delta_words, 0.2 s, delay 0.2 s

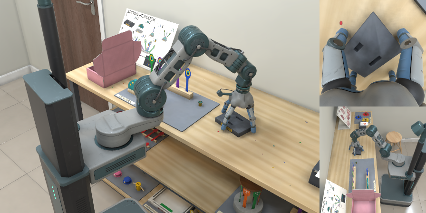R 354 952 1290, 0 100 0, 81 0 59, 160, tips 0 -93 157, 92 0 157, 0 92 158, -92 0 158. Base. Camera 973, 0 56 83, 100 1 0

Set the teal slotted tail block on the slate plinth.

R left 26 up 55 away 8 cw 2 tipright 1 close 18t500513500i487500500m500488500r512500500 B500500500
